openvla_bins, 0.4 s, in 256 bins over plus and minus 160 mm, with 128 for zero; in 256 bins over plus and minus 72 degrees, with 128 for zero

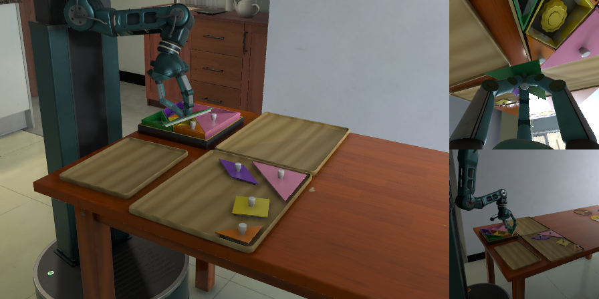R -110 -108 1278, 32 93 17, 93 -35 15, 10, tips 0 -12 152, 12 7 152, -12 7 153. Base. Camera 530, 4 -91 -40

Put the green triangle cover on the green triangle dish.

107 120 154 121 70 125 0 128 128 128 128 128 128 128 128 128 128 128 128
